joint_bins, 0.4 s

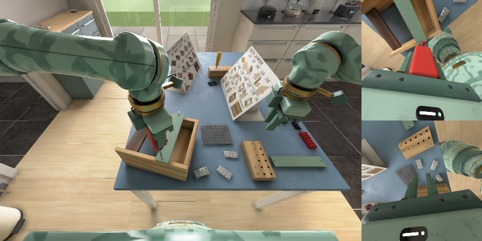R joints 109 63 -102 120 -118 106 -56, 399 -286 293, 0 0 -100, -98 19 0, 22. L joints 108 26 -94 123 132 -104 74, 336 66 316, 1 1 -100, -81 -58 -2, 42. Torso joints 379. Base. Head 0 50. Camera 127 0 632, 64 0 -77, 0 -100 0

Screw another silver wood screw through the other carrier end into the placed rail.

128 128 128 128 128 128 128 52 127 128 128 128 127 128 127 74 128 128 128 128 128 128
